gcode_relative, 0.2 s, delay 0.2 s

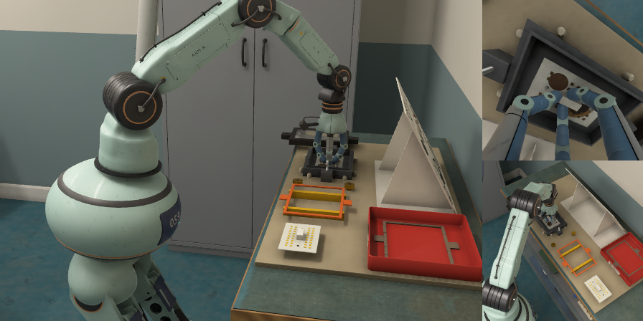R 438 370 40, 0 0 -100, 0 100 0, 11, tips 0 -10 146, 14 8 146, -12 7 146. Base. Camera 509 -1284 617, -19 92 -33, 98 20 1

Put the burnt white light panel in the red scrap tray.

G91 G1 X0.0 Y-0.3 Z2.4 A0.0 B0.0 C0.0 S0.0
